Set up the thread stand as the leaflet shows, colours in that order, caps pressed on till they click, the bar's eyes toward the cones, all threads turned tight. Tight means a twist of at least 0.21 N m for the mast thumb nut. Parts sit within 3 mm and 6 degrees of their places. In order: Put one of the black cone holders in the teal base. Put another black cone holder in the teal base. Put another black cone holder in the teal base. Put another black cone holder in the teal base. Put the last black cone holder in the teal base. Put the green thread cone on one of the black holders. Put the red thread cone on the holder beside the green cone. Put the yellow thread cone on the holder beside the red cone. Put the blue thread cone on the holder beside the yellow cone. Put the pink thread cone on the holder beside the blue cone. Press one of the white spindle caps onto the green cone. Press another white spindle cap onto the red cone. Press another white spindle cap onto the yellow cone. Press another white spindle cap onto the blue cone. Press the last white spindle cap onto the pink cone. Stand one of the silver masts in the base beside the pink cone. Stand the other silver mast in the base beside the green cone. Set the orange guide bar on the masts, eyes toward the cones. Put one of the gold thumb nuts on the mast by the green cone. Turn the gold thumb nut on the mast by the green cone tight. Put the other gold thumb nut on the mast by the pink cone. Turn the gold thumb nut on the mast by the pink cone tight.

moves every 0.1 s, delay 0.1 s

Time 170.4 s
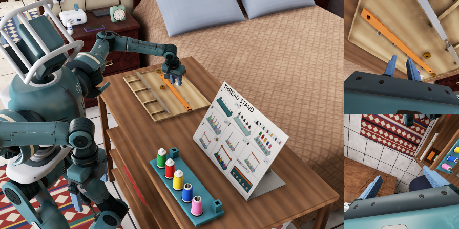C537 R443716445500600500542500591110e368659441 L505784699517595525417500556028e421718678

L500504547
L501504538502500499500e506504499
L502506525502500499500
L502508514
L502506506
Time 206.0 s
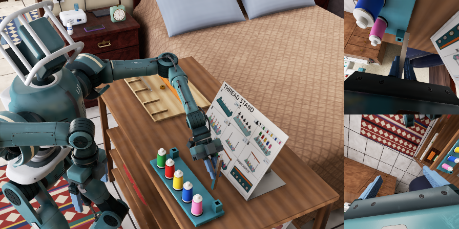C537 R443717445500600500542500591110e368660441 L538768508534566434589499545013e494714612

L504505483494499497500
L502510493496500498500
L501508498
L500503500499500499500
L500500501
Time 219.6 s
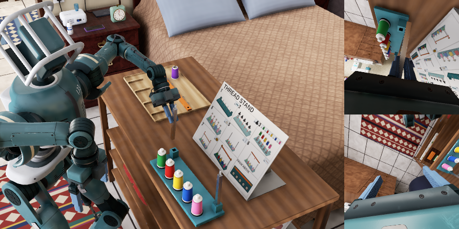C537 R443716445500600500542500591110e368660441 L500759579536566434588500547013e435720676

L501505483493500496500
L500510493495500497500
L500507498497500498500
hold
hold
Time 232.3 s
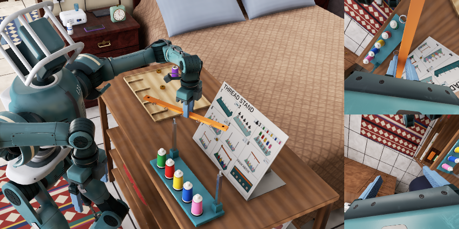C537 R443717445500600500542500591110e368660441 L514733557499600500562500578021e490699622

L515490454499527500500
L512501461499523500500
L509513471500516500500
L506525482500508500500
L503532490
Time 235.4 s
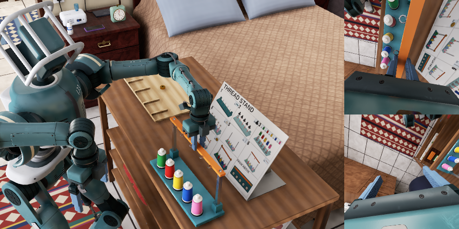C537 R443716445500600500542500591110e368660441 L521753535500600499589500547021e494706606

L500505500
L500505500
L500505500
L500507500
L500500500
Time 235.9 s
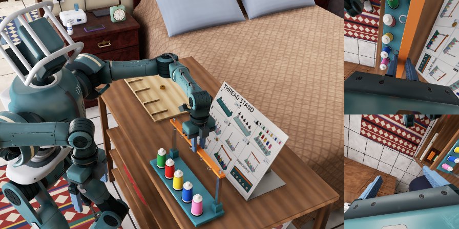C537 R443716445500600500542500591110e368660441 L521754535500600499588500547021e494707606

hold
hold
hold
hold
hold
L500500500500500500515
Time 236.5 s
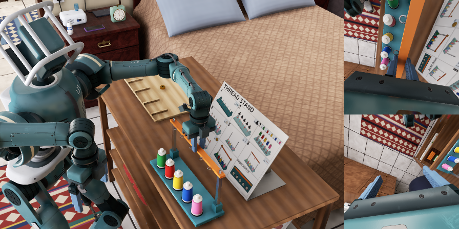C537 R443716445500600500542500591110e368660441 L521754535500600499588500547021e494707606

hold
hold
hold
L500497501
L500489501
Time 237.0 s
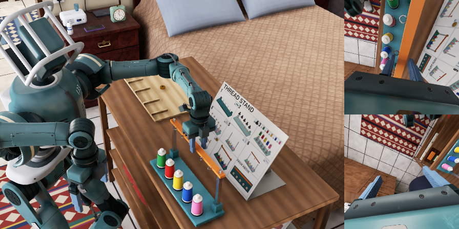C537 R443716445500600500542500591110e368660441 L521753535500600499588500547036e494706606

L500481504500499500504
L499475510501498500500
L499476521501494500500
L498488535502487500500
L497500545504482500500
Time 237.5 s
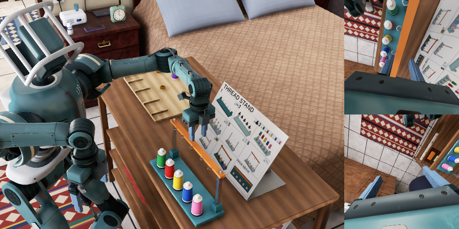C537 R443716445500600500542500591110e368660441 L521743544501600501583499556040e493703613

L497508551504481500500e491502541
L497511553504481499500e488501542
L497511554504481499500
L497511553504481499500
L497512553504481499500
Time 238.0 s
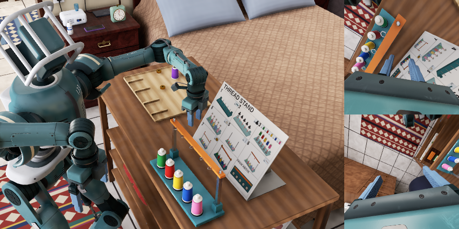C537 R443716445500600500542500591110e368660441 L519749574501600508557493582040e485705636

L497512554504482499500
L497511554504482499500
L497511553505481498500
L496511553505481497500
L495511553504482497500
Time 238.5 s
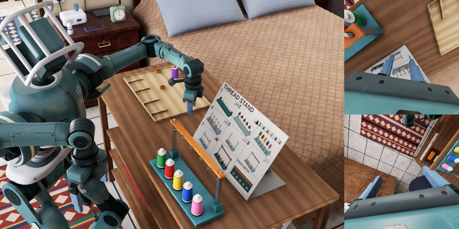C537 R443716445500600500542500591110e368660441 L517755603500599516524485596040e473710655

L494511553504482497500
L494512553504481497500
L493512553504481496500
L491511553504481496500
L490511552505482496500
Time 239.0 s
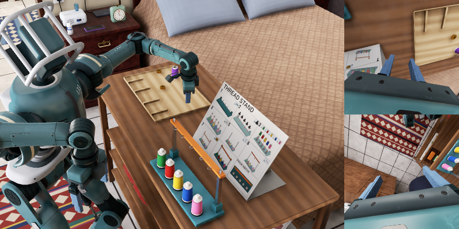C537 R443716445500600500542500591110e368660441 L513763636499597523483477596040e455713668

L490511552505482496500
L489511552504482495500
Re501500500 L488511552504482495500e469506512
L487511552504482495500e472507509
L487511551504482494500e472505508
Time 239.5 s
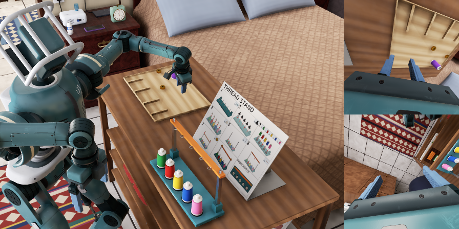C537 R443716445500600500542500591110e368660441 L507768662499596529453474584040e438716675

L486511551505482494500e474503506
L485511551505482494500
L484511551504482493500
L482511551504483493500
L482510550505483493500
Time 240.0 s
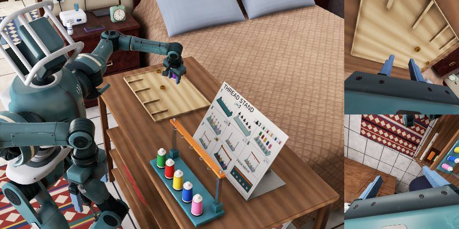C537 R443716445500600500542500591110e368660441 L499775690499593536424476560040e424717678

L483510550505483493500e483504501
L483511550504483493500e484507500
L482511550504483492500
L482511550504483492500
L482511550504483492500
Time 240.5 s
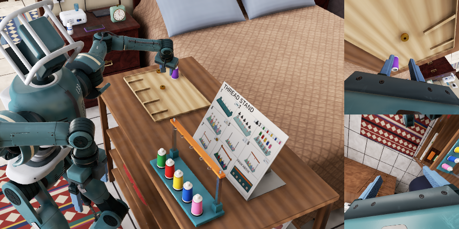C537 R443716445500600500542500591110e368659441 L488781721498590544405485527040e417719678

L483511549505483491500
L484510547505484491500
L485509542504486493500
L489509532503489494500
L495509520502493495500
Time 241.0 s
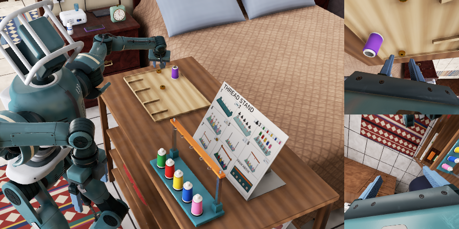C537 R443716445500600500542500591110e368659441 L480787744498587549400498500040e418722678

L499507511502496497500
L500504504501498499500
hold
hold
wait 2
L500508505
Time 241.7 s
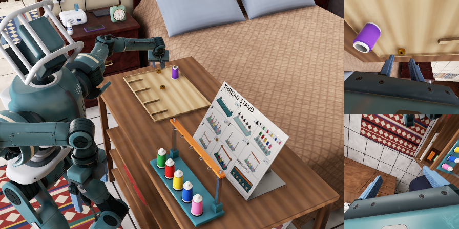C537 R443716445500600500542500591110e368659441 L480789745498587550400500497040e420723678

L500516510
L501523513499500499500
L500526515
L500520512
L500513508
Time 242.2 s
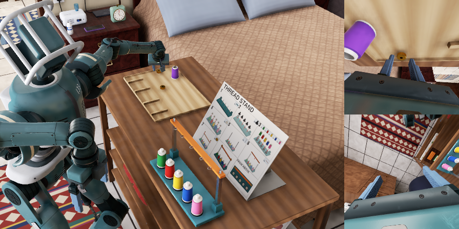C537 R443716445500600500542500591110e368659441 L480799752499587549400500497040e429727676

L499506504
hold
hold
L500500500500500500460
hold
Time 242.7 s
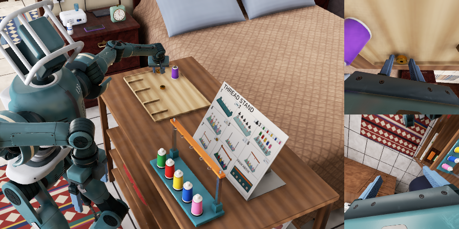C537 R443716445500600500542500591110e368659441 L480801753499587549400501497040e430728676

hold
hold
hold
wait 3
L500491500
L500482498
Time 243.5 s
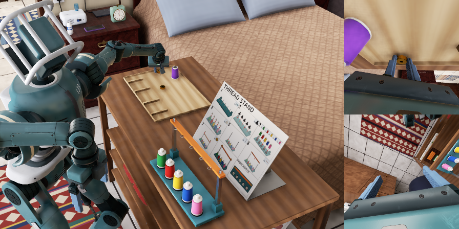C537 R443716445500600500542500591110e368659441 L480801753499587549400501497027e430728676

L502472492500501500500e482489505
L505465484499503501500e477488504
L509467471498507501500
L512474460497511502500
L514480454497513502500
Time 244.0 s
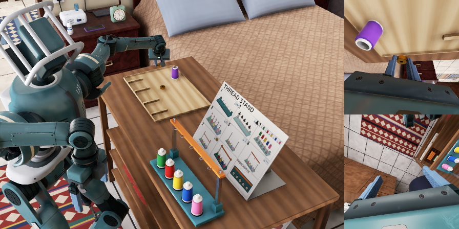C537 R443716445500600500542500591110e368660441 L483785743502588547400500505027e418721678

L515484451496513502500
L515486450496513502500
L515486450496513501500
L515486450496513501500e495500500
L515486449497513501500e499501500
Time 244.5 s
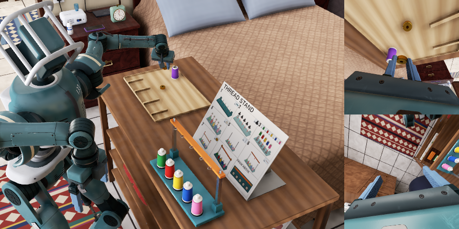C537 R443717445500600500542500591110e368660441 L491776716511591541405498530027e411719678

L514486449497513501500
L514486449497514501500
L513486449497514501500
L512485449498513500500e508503500
L510485449498513500500
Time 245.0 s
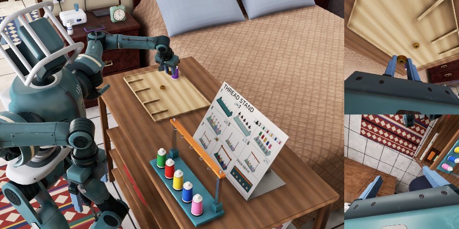C537 R443716445500600500542500591110e368660441 L499766686520592533417498555027e413718678

L510485449498514500500
L508485449498514500500
L507485449498513499500
L506485449499513499500e519502499
L505484449499513499500
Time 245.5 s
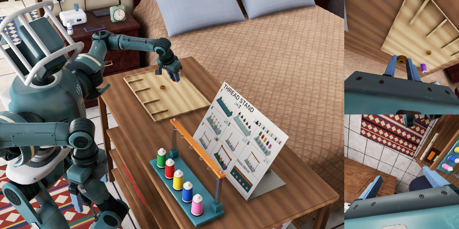C537 R443716445500600500542500591110e368660441 L502759660527593525432500573027e421718678

L504484448499513499500
L503484448499514499500
L502484449500514499500
L501484449500513498500
L499485449500513498500
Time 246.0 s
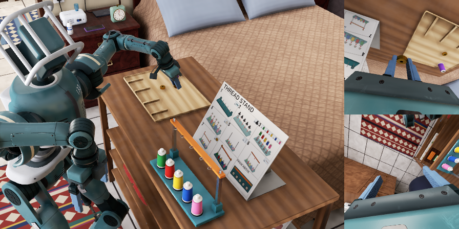C537 R443716445500600500542500591110e368660441 L504749631535592517453502588027e437715676

L498485449500513498500
L498484448500513498500
L498484448500513497500
L498484449501513497500
L498484449501513497500
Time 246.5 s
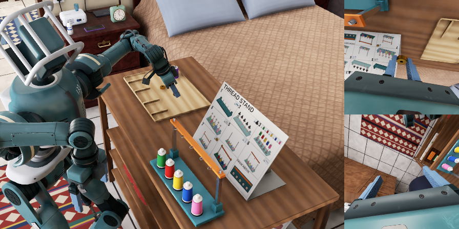C537 R443716445500600500542500591110e368660441 L503741603542590508476502597027e459711666

L499484450501513497500e538485470
L499486453501512497500
L498490462501510497500
L498497473501508498500
L500505485500506498500
